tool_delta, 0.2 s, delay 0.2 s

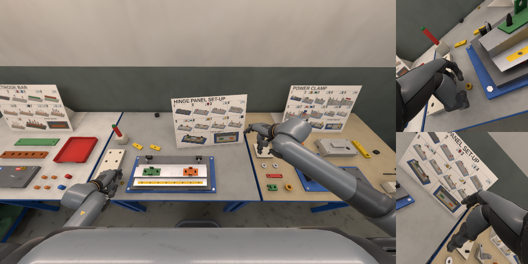R 264 524 356, 1 100 0, -26 1 97, 96, tips 17 -13 122, 29 106 123, 6 107 125, -18 107 121. L -410 693 212, 0 100 0, 13 0 -99, 13, tips 17 -26 108, 26 -67 109, 6 -44 75, -13 -40 67. Base. Head 0 52. Camera 715, 0 79 61, 100 0 0

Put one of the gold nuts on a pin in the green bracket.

R500500500500500500500t500500500i500500500m500500500r500500500 L506499523500500500500t500500500i500500500m500500499r500500499 B500500500
